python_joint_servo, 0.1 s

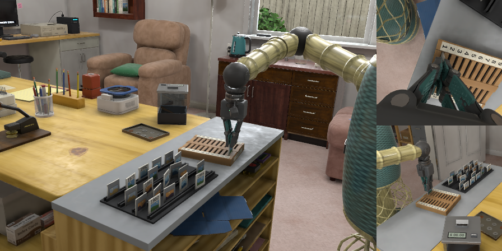R joints 106 39 76 125 99 80 -12, 571 -57 71, 0 0 -100, 100 9 0, 2. Torso joints 480. Camera 123 1116 550, 44 -84 -32, -88 -48 3
arm.servo_j([1.857, 0.684, 1.329, 2.180, 1.722, 1.400, -0.203])
arm.gripper.move(0.002)
torso.move(0.480)

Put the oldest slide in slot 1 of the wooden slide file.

arm.servo_j([1.840, 0.685, 1.323, 2.183, 1.701, 1.391, -0.198])
arm.gripper.move(0.000)
torso.move(0.481)
